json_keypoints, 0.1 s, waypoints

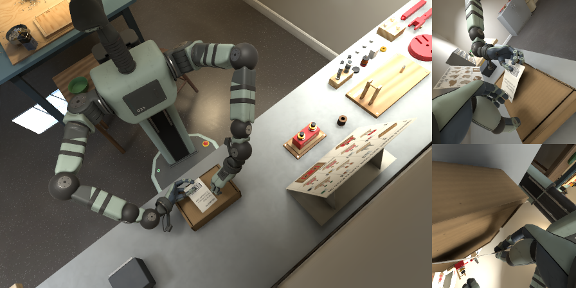R 469 -15 116, 22 96 -18, -92 14 -36, 5, tips 10 37 104, 18 41 105, 3 67 105, -10 50 102. L 520 89 139, 1 0 -100, -11 99 0, 39, tips 12 -13 104, 18 -65 105, 4 -66 105, -11 -66 102. Base. Camera 903 20 1170, -46 11 -88, 49 86 -15
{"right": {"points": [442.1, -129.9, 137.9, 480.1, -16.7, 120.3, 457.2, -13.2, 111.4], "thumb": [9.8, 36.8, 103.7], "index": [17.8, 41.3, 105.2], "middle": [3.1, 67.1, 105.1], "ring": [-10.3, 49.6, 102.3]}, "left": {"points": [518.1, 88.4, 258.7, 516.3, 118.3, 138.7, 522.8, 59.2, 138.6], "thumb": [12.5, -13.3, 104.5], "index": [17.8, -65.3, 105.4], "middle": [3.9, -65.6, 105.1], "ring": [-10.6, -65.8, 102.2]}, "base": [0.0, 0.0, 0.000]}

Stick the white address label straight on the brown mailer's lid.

{"right": {"points": [441.2, -128.7, 127.0, 477.4, -15.3, 108.9, 459.0, -12.4, 101.5], "thumb": [13.5, 40.0, 103.1], "index": [17.2, 37.6, 104.1], "middle": [3.1, 67.3, 105.1], "ring": [-10.3, 50.4, 102.3]}, "left": {"points": [518.3, 88.6, 258.7, 516.3, 118.8, 138.7, 522.9, 59.2, 138.6], "thumb": [12.6, -12.9, 104.5], "index": [17.8, -65.9, 105.4], "middle": [3.8, -65.7, 105.1], "ring": [-10.6, -66.3, 102.2]}, "base": [0.1, -0.4, 0.000]}
